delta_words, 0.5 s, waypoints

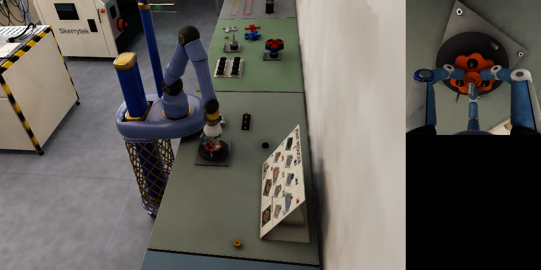R -57 1196 1321, -3 100 0, 99 3 -16, 29, tips 0 -25 132, 19 11 132, -19 11 132. Base. Camera 1249, -6 65 76, 100 9 0

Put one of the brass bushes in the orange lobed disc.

R right 3 up 45 away 5 open 10t500497500i505503500m495503500
